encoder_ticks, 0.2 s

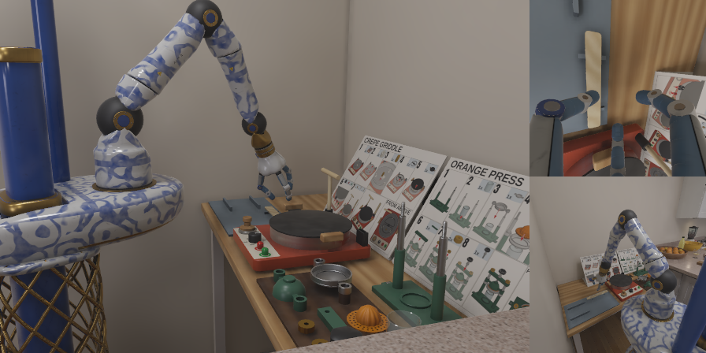R joints 12 36 6 121 39 -3 -1, 551 -56 97, 43 -3 -90, 62 -72 32, 58, tips 0 -37 146, 32 18 147, -32 18 147. Torso joints 576. Base. Camera -349 -1110 462, 60 77 -22, 79 -62 0
2187,2458,2117,3427,2497,2012,2033,58,0,-37,146,32,18,147,-32,18,147,576,0,0,2048

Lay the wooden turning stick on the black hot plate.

1947,2507,1859,3328,2484,2231,2051,58,0,-38,146,32,19,147,-31,19,147,576,0,0,2048
